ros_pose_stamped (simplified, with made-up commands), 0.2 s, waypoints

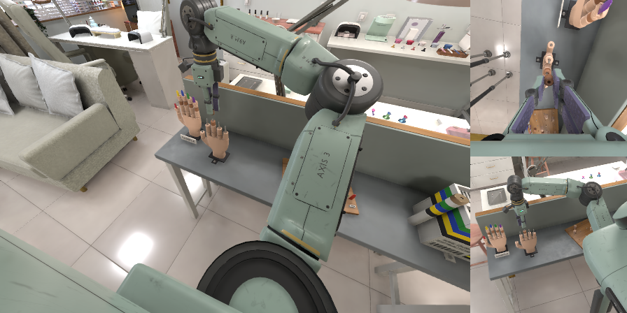R 675 285 239, 0 0 -100, 100 8 0, 15. Base. Camera 229 28 565, 62 23 -75, 35 -93 0
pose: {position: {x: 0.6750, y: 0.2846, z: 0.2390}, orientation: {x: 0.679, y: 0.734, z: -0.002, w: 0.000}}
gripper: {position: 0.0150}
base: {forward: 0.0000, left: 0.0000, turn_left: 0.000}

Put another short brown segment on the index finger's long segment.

pose: {position: {x: 0.6731, y: 0.3073, z: 0.2274}, orientation: {x: 0.679, y: 0.734, z: 0.001, w: 0.001}}
gripper: {position: 0.0055}
